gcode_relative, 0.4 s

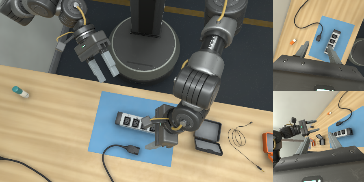R 616 -26 310, 69 60 -41, 11 -64 -76, 62. L 760 131 225, 25 -41 -88, -97 -13 -21, 63. Camera 850 109 955, -30 -6 -95, -18 98 0

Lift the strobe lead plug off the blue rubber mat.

T1 G91 G1 X1.7 Y8.3 Z1.3 A1.2 B1.5 C-1.6 S62.1
T2 G91 G1 X9.7 Y-7.5 Z2.1 A1.7 B0.5 C-1.2 S63.0
